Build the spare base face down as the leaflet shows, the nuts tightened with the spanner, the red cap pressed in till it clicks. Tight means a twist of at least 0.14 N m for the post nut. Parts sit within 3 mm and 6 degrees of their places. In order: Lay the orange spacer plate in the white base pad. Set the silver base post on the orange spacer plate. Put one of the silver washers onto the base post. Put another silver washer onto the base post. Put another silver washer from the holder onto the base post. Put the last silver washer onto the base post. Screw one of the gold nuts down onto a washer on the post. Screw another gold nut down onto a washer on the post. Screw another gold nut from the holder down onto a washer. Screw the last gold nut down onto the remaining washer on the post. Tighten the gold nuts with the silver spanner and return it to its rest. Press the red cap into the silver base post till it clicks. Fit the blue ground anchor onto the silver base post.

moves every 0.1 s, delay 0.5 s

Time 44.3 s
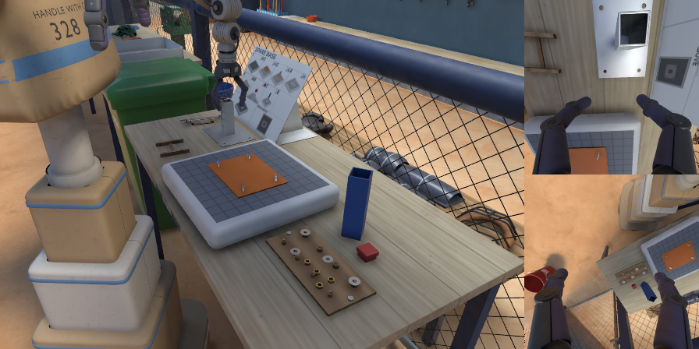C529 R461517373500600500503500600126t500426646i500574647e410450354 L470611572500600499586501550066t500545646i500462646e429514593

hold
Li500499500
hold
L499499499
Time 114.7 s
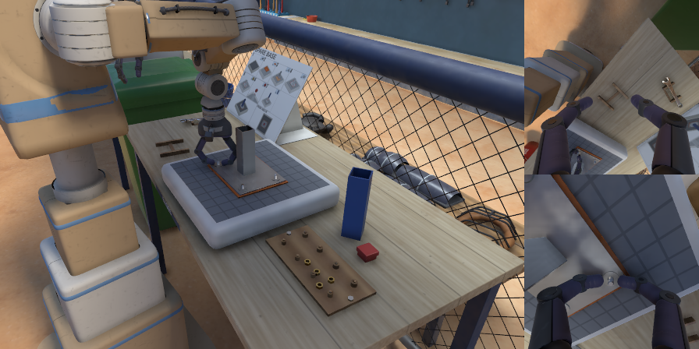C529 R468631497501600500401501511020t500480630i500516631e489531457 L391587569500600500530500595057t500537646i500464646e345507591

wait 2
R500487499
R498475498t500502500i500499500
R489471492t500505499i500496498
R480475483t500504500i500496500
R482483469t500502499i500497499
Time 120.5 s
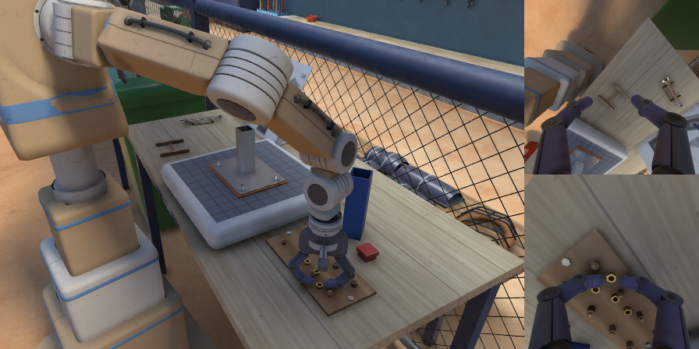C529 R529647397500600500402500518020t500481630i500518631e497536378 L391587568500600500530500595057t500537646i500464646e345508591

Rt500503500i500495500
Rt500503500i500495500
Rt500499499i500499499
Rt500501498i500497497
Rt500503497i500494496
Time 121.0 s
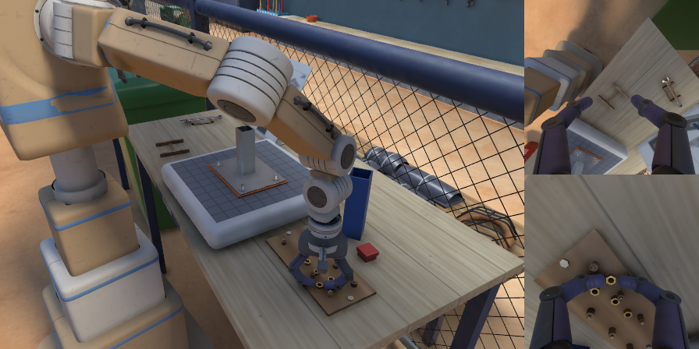C529 R530648397500600500402500518014t500484630i500515631e497536379 L391587568500600500530500595057t500537646i500464646e345508591

Rt500502499i500496498
R499498500t500502499
R499497500i500496499
R499496500t500503499
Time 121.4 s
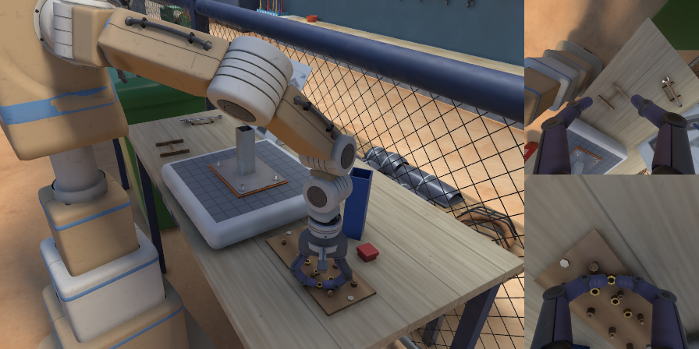C529 R529648397500600500402500518009t500486630i500512631e497536379 L391587568500600500530500595057t500537646i500464646e345508591

R499495500
R499493500t500504499i500495498
R499492500t500505498i500493497
R498494500i500492496
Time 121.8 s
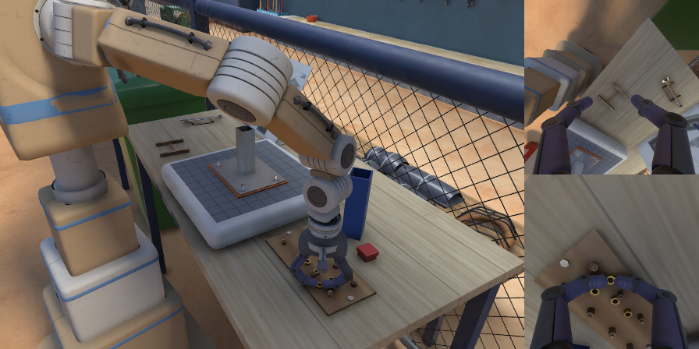C529 R530647397500600500402500518008t500486629i500511630e497536378 L391587568500600500530500595057t500537646i500464646e345508591

Rt500505497
hold
hold
R498486503500501500500
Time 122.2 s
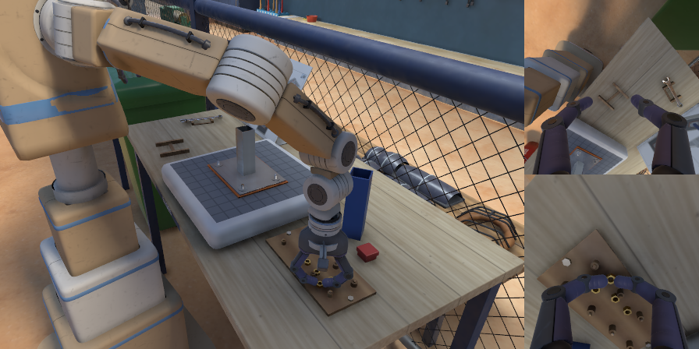C529 R530646397500600500402500518007t500487630i500511630e496535377 L391587568500600500530500595057t500537646i500464646e345508591

R494475508500502500500
R483477522500505500500
R472484537500508500500
R467487546500509500500
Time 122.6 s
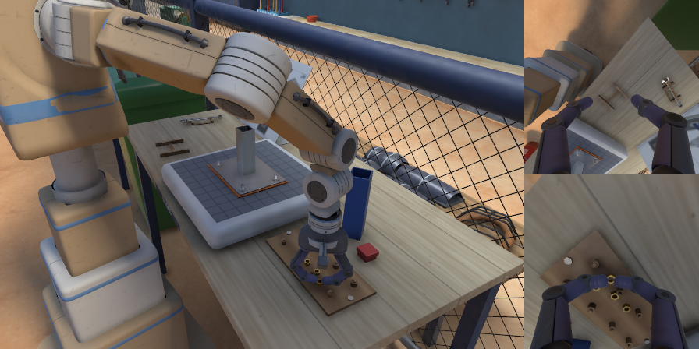C529 R529645397500600500402500518007t500487630i500511631e496535377 L391587568500600500530500595057t500537646i500464646e345508591

R466487549500510501500
R465487551500510501500e514498527
R465487549500510501500e515497532
R465487549501511501500
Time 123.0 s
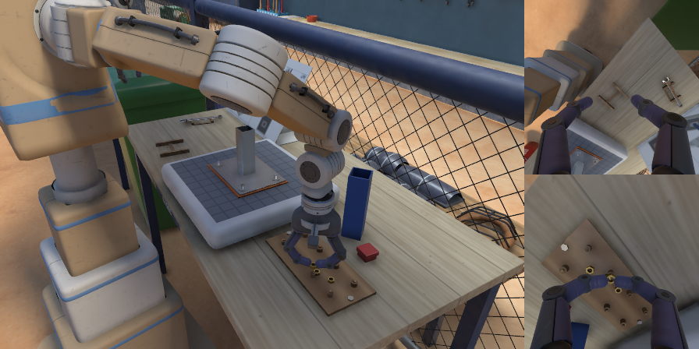C529 R523637406501600500403501525007t500487630i500511631e495532374 L391587568500600500530500595057t500537646i500464646e345508591

R464487549501511500500
R464487550500511500500
R465487550500511501500
R465487549500510501500e505499558
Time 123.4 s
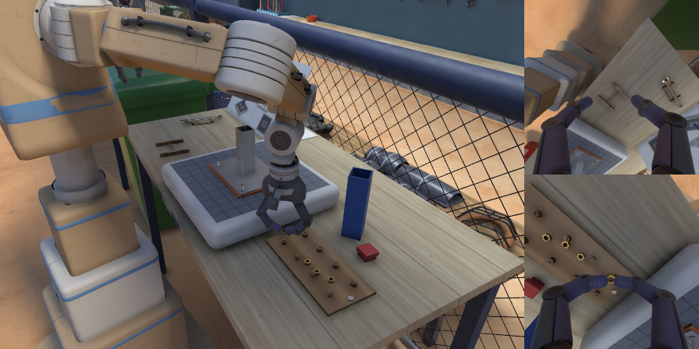C529 R508631428500600500408501539007t500487630i500511631e500531384 L391587569500600500530500595057t500537646i500464646e345507591

R465488549501510501500e500495561
R467489549501511500500e495490562
R469490550500511500500e489490563
R473494553500511501500
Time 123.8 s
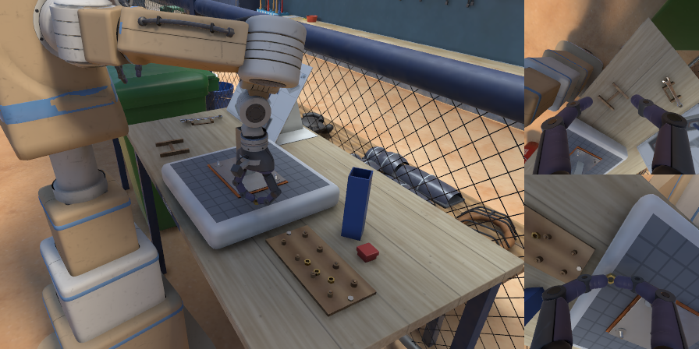C529 R495627447501600500414501552007t500487630i500511631e504531398 L391587569500600500530500595057t500537646i500464646e345507591

R477498554501510501500
R480500552501510500500
R483502546501509500500
R490507529501505500500
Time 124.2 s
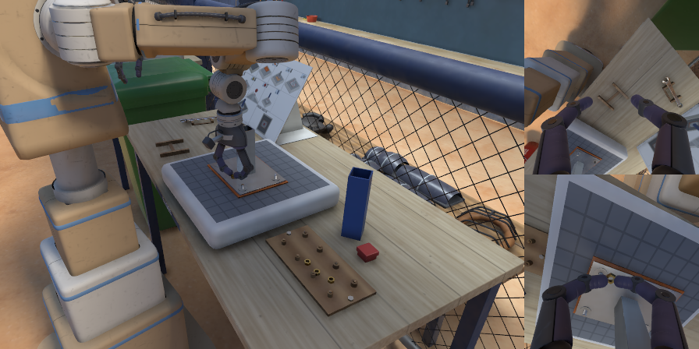C529 R480622469501600500423501564007t500487630i500511631e504529425 L391587569500600500530500595057t500537646i500464646e345507591

R496511513501502500500
R499508503
R500502499
hold
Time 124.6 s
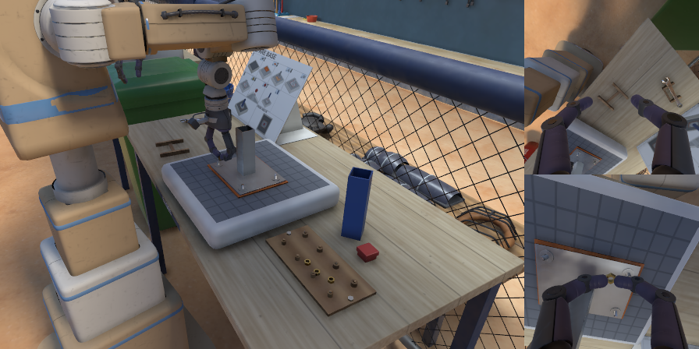C529 R470622492500600499434501575007t500487630i500511631e495529449 L391587569500600500530500595057t500537646i500464646e345508591

hold
hold
hold
R500499497
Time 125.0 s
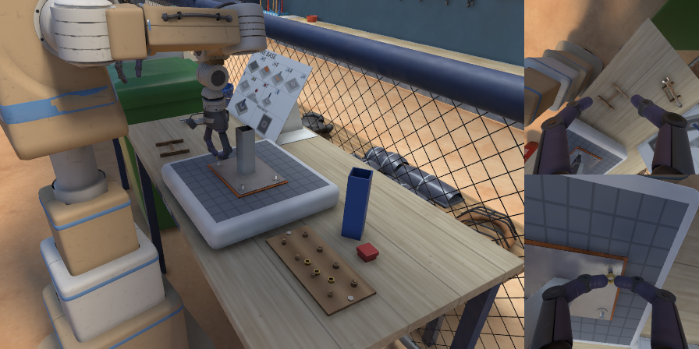C529 R468626498500600500437500578007t500487630i500511631e490533456 L391587569500600500530500595057t500537646i500464646e345507591

R501500497
hold
R500499498
hold
hold
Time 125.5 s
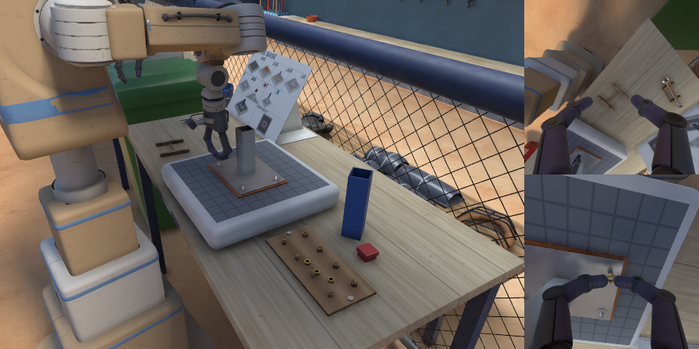C529 R468626498500600500437500578007t500487630i500511631e490533456 L391587569500600500530500595057t500537646i500464646e345508591

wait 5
R499499499
R498500499
R498501499
R499502498
R500503498
R500503498
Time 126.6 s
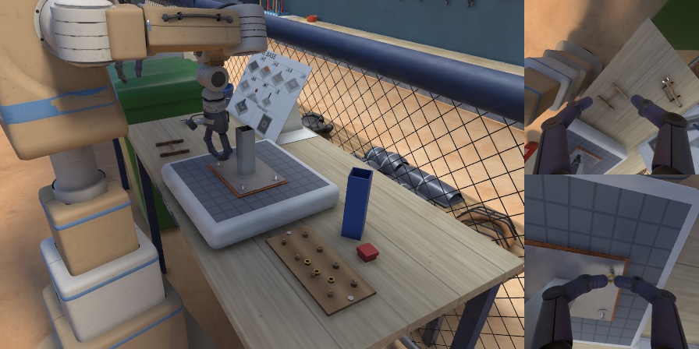C529 R468626498500600500437500577007t500487630i500511631e490533455 L391587569500600500530500595057t500537646i500464646e345508591

R499503499
R499503499
hold
hold
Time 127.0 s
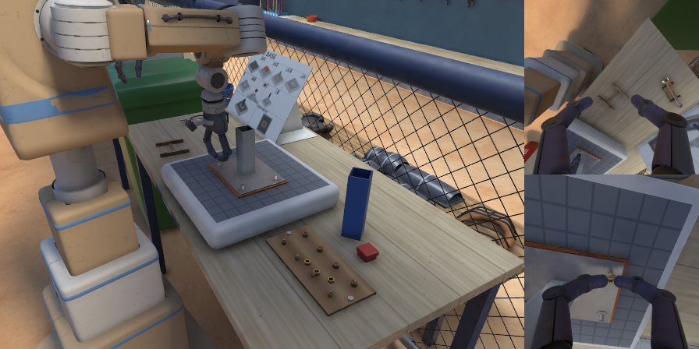C529 R468627498500600500437500578007t500487630i500511631e490534455 L391587569500600500530500595057t500537646i500464646e345508591

hold
R500499498500523500500
R501499499500546500500e499501501
R501499499500554500500
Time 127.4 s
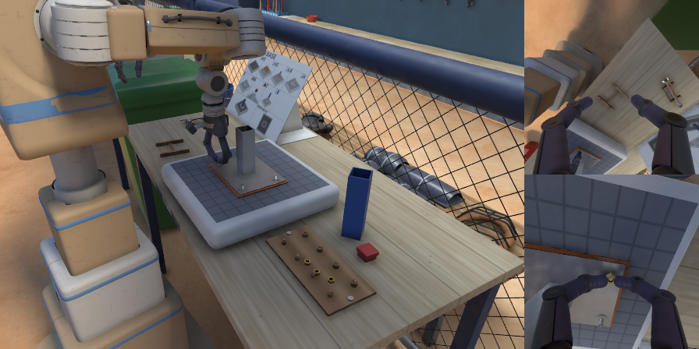C529 R468629498500600500437500577007t500487630i500511631e490535456 L391587569500600500530500595057t500537646i500464646e345508591

R500499499500555500500e499500501
R500500498500554500500e499499501
R500499498500550499500t500504498i500493497
R500499497500532499500t500501500i500498499
R500499497501508500500t500499500i500501500
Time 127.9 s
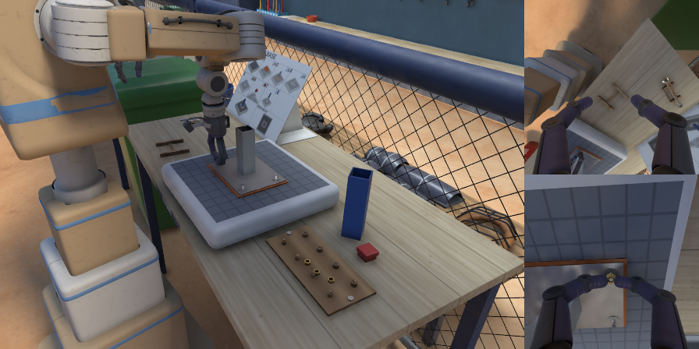C529 R468629498500600500476500597007t500487630i500511631e490536455 L391587569500600500530500595057t500537646i500464646e345507591

R499499497500478500500t500496500i500503500
R499499498500456500500
R499499498500447500500t500498500e499487504
R500498499500446500500t500506500i500499500
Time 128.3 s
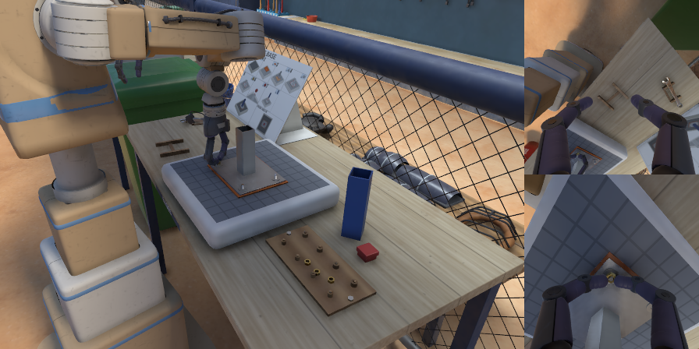C529 R468629498500600500543500590007t500487630i500511631e489537456 L391587569500600500530500595057t500537646i500464646e345507591

R500498499500446500500
R500499498500454501500i500499500
R500499498500492500500t500499499i500499499
R500499499500532500500t500501499i500496498e500505499
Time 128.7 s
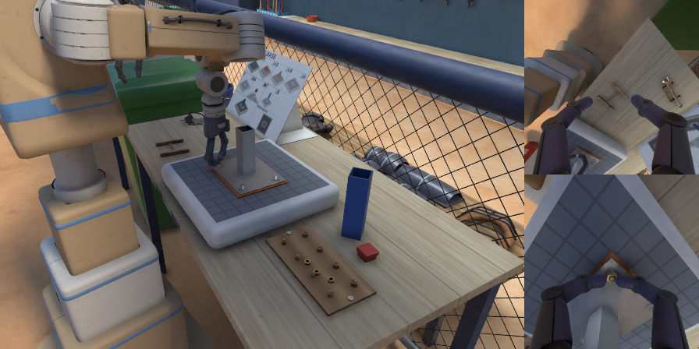C529 R468629497501600500511500599013t500484630i500514631e490534456 L391587569500600500530500595057t500537646i500464646e345507591

R499499499500551500500t500503497i500492496
R500499498500554500500t500505497i500491495
R500499498500554500500
R500499498500552500500t500504498i500493497e500509498
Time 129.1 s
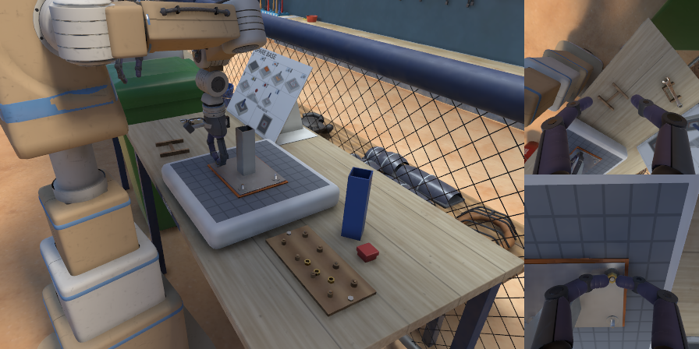C529 R468629497500600500446500584008t500489630i500513631e489531457 L391587569500600500530500595057t500537646i500464646e345507591

R500499498501530500500t500501499i500498499
R500499498501505500500t500499500i500501500
R499499499500478500500t500497500i500503500
R499499499500457500500
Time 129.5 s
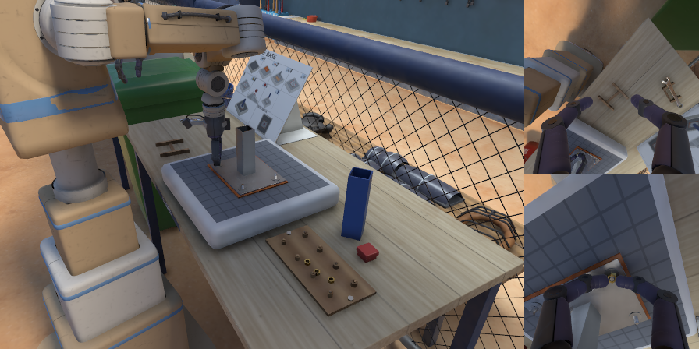C529 R468629497500600500506500600008t500488630i500513631e490535456 L391587569500600500530500595057t500537646i500464646e345507591

R499498499500448500500t500497500
R500498499500446500500t500505500i500495500e498487505
R500499499500445500500i500495500
R500499498500453500500i500495500
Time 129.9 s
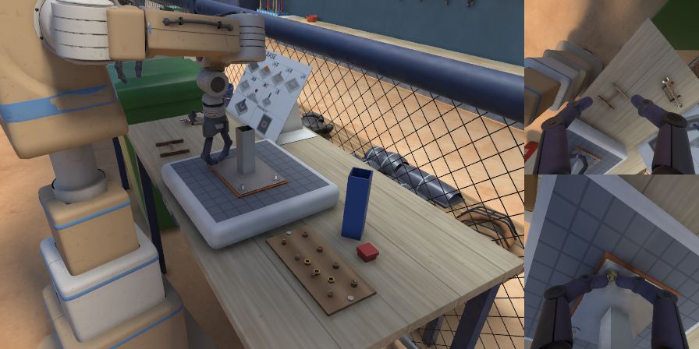C529 R468629497500600500550500587008t500488630i500513631e490537455 L391587569500600500530500595057t500537646i500464646e345507591

R500499498500491500500t500500499i500498499
R500499499500532500500t500501498i500495497e501506497
R500499499501551500500t500503497i500492495
R500499498500555500500t500505497
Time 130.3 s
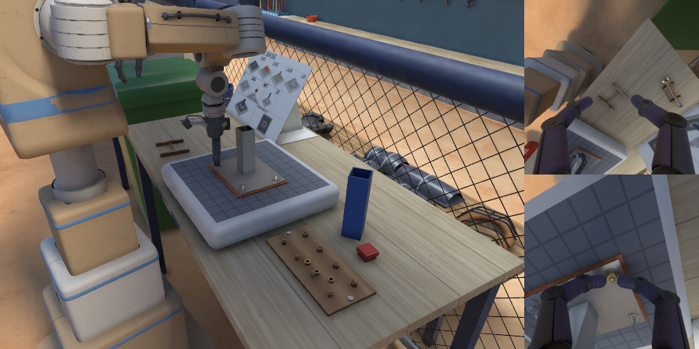C529 R468629497500600500471500596009t500487630i500513631e489532457 L391587569500600500530500595057t500537646i500464646e345507591

R500499498500555500500t500506497i500492495e500510498
R500499498500551500500t500504498i500493497
R500499498500532500500t500501499i500498499
R500499498500508500500t500499500i500501500
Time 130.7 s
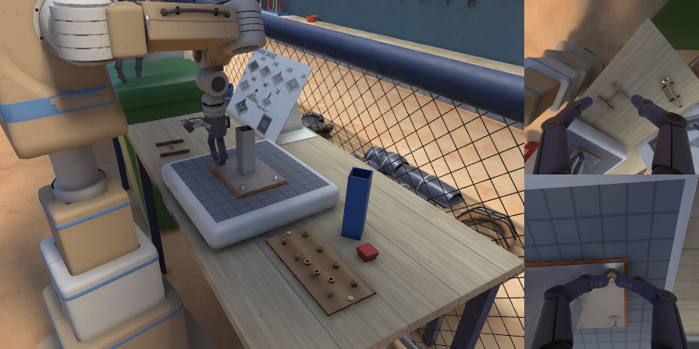C529 R468629497500600500466500594008t500488630i500512631e489532457 L391587569500600500530500595057t500537646i500464646e345507591

R500499498500478500500t500496500i500503500
R499499498500456500500
R499499499501447500500i500503500e499488504
R499498499501446500500t500506500i500499500
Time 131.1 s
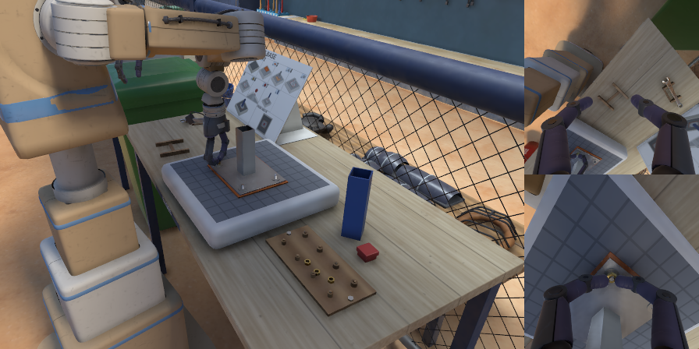C529 R468629497500600500543500590007t500488630i500512631e490537455 L391587569500600500530500595057t500537646i500464646e345507591

R500498499500446500500t500506500i500499500
R500499499500453500500
R500499499500492500500t500499499i500499499
R499499499500532500500t500501498i500496498e500505499
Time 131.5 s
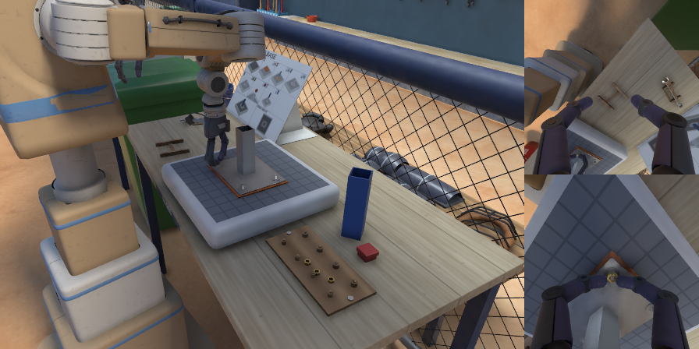C529 R468629497500600499521500598012t500485630i500514631e490536455 L391587569500600500530500595057t500537646i500464646e345507591

R499499499500551500500t500503497i500493496
R500498499500556500500t500505497i500492496
R500499498500555500500
R500499498500551500500t500504498i500494497e500509498
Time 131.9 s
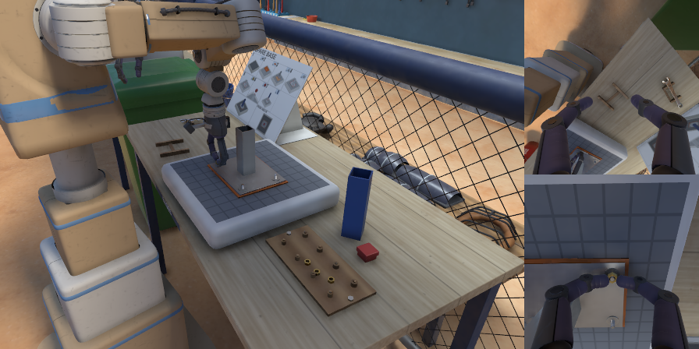C529 R468629497500600500447500585008t500489631i500514631e489531457 L391587569500600500530500595057t500537646i500464646e345507591

R500499498500531500500t500501499i500498499
R500499498501507500500t500499500i500501500
R500499498501479500500t500497500i500503500
R500499498500457500500
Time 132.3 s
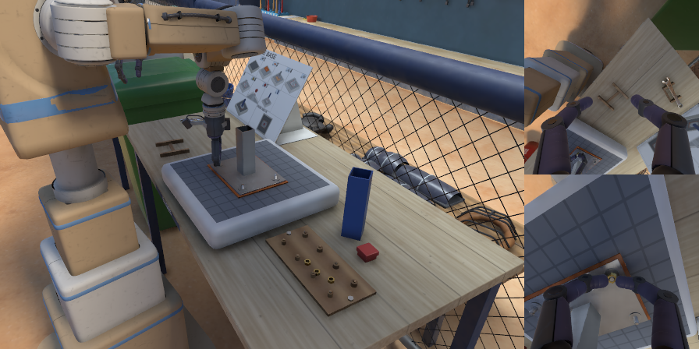C529 R468629497500600500506500600008t500488630i500513630e490535456 L391587569500600500530500595057t500537646i500464646e345507591

R499498499500447500500i500501500
R499498499500445500500t500506500i500495500e498487505
R499499499500446500500t500506500i500495500
R500499499500454500500
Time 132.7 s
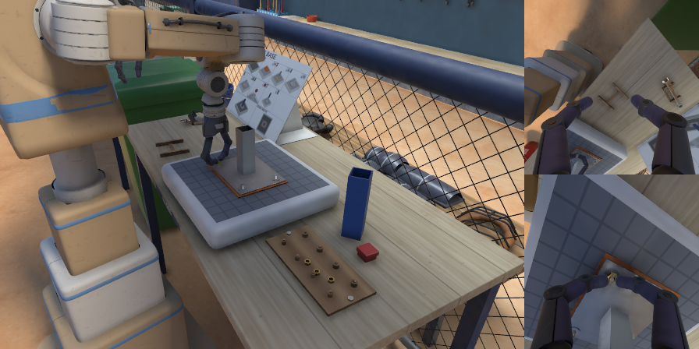C529 R468629497500600500546500589009t500487630i500513630e490537455 L391587569500600500530500595057t500537646i500464646e345507591

R500499499501491500500t500500499i500498499
R500499499501532500500t500502497i500495496e501505498
R500499499500551500500t500504496i500492495
R500499498500556500500
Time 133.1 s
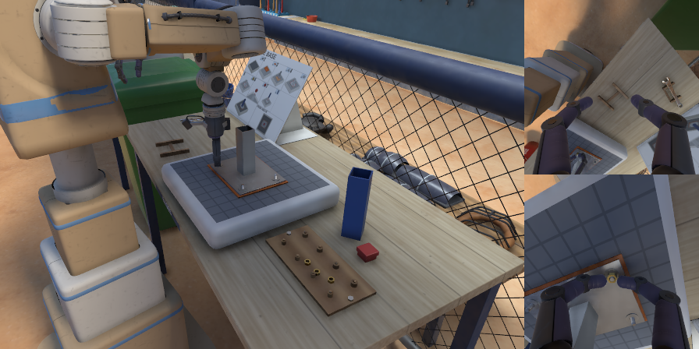C529 R468629497500600500479500598011t500486630i500514630e489533456 L391587569500600500530500595057t500537646i500464646e345507591

R500499498500556500500t500505497
R500499498500551500500t500504498i500494497
R500498498500530500500t500501499i500498499
R500498498500507500500t500498500i500501500e499499502
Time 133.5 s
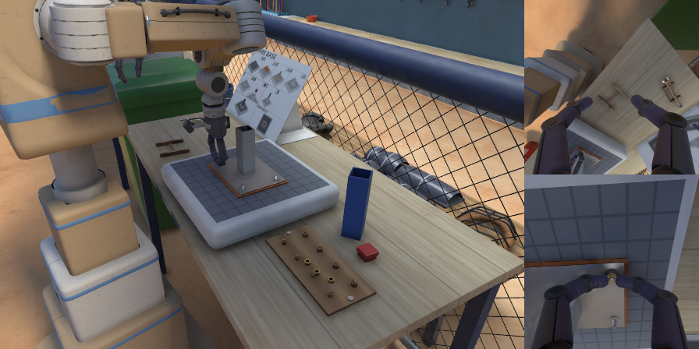C529 R468629497500600500475500597008t500488630i500513631e489533456 L391587569500600500530500595057t500537646i500464646e345507591

R500499499500479500500t500496500i500503500
R499499499500456500500
R499499498500446500500i500502500e499488504
R500498499501446500500t500506500i500495500
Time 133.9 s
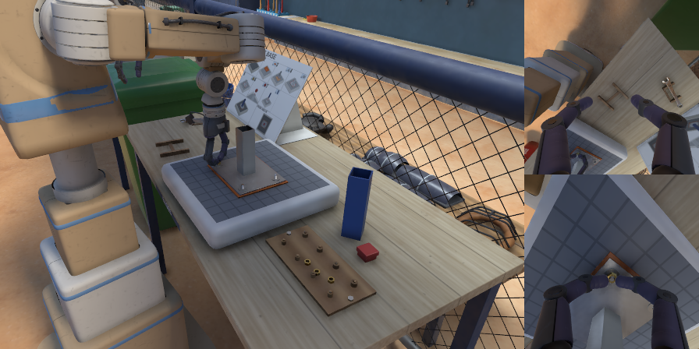C529 R468630497500600500544500590008t500488630i500513631e490538455 L391587569500600500530500595057t500537646i500464646e345507591

R500498499500447500500t500506500i500495500
R500499498500453500500i500495500
R499499499500491500500t500500499i500498498e498497503
R499499498500533500500t500501498i500496497
